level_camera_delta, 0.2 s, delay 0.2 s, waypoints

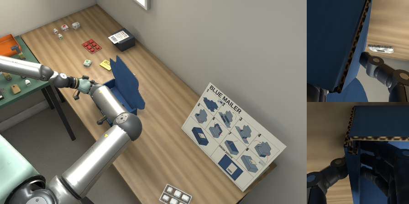R -165 1162 751, 22 95 22, -62 -4 79, 3, tips 0 -12 143, 23 10 144, 0 9 145, -23 7 143. L -288 1128 938, 72 62 30, -48 13 87, 3, tips 0 10 142, 23 -10 144, 0 -12 145, -23 -14 146. Base. Camera 1200, 0 80 60, 100 0 0

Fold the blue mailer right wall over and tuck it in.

R502506499495502496497t500526486i500483491m500491497r500489495 L500500501501501498497t500476486i500511496m500514494r500520491 B500500500
